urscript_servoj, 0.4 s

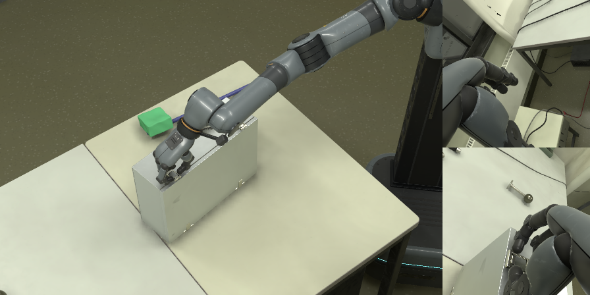R joints 35 62 -1 44 36 -62 22, 562 -769 245, -2 -3 -100, 66 -75 1, 7, tips 17 29 107, 25 62 110, 6 44 67, -13 41 59. L joints 102 41 -72 79 -106 81 -118, 606 -48 436, 0 0 -100, -100 0 0, 96, tips 17 13 122, 29 -106 123, 6 -107 125, -18 -107 121. Torso joints 673. Camera 1694 -443 1734, -64 -11 -76, -15 99 -2
servoj([0.6058, 1.0739, -0.0204, 0.7744, 0.6197, -1.0789, 0.3925]) # right
rq_move(236) # right
set_thumb([0.017, 0.029, 0.107]) # right
set_index([0.025, 0.062, 0.110]) # right
set_middle([0.006, 0.044, 0.067]) # right
set_ring([-0.013, 0.041, 0.059]) # right
servoj([1.7825, 0.7075, -1.2580, 1.3797, -1.8530, 1.4164, -2.0674]) # left
rq_move(0) # left
set_thumb([0.017, 0.013, 0.122]) # left
set_index([0.029, -0.106, 0.123]) # left
set_middle([0.006, -0.107, 0.125]) # left
set_ring([-0.018, -0.107, 0.121]) # left
set_torso([0.673])

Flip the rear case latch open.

servoj([0.6300, 1.1031, -0.0115, 0.7653, 0.6345, -1.1044, 0.3622]) # right
rq_move(255) # right
set_thumb([0.018, 0.032, 0.106]) # right
set_index([0.025, 0.057, 0.107]) # right
set_middle([0.006, 0.044, 0.070]) # right
set_ring([-0.013, 0.041, 0.062]) # right
servoj([1.7832, 0.7064, -1.2583, 1.3800, -1.8535, 1.4169, -2.0661]) # left
